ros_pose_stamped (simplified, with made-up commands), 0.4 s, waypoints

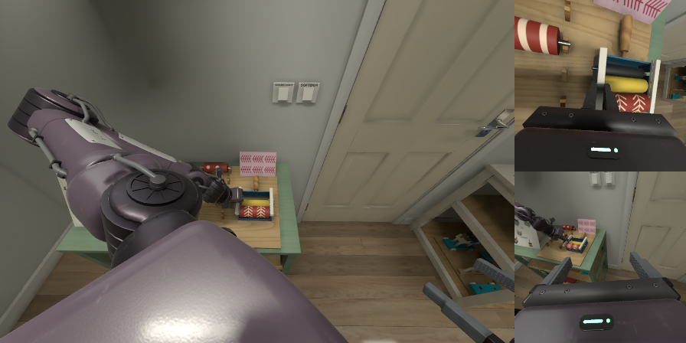R 405 -94 394, 31 85 -42, 94 -35 -2, 110. L 298 441 85, 46 11 -88, 73 -62 30, 13. Base. Camera 101 62 740, 42 52 -75, 78 -63 0
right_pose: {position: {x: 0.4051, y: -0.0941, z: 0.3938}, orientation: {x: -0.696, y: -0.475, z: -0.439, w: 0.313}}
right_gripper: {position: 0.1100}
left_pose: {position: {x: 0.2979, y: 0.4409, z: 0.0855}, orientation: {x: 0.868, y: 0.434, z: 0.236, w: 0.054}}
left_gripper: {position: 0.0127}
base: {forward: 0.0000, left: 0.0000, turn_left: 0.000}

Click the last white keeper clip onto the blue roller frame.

right_pose: {position: {x: 0.4060, y: -0.0943, z: 0.3935}, orientation: {x: -0.696, y: -0.475, z: -0.439, w: 0.313}}
left_pose: {position: {x: 0.3032, y: 0.4371, z: 0.0821}, orientation: {x: 0.889, y: 0.415, z: 0.189, w: -0.053}}
left_gripper: {position: 0.0062}
base: {forward: -0.0002, left: 0.0003, turn_left: 0.000}
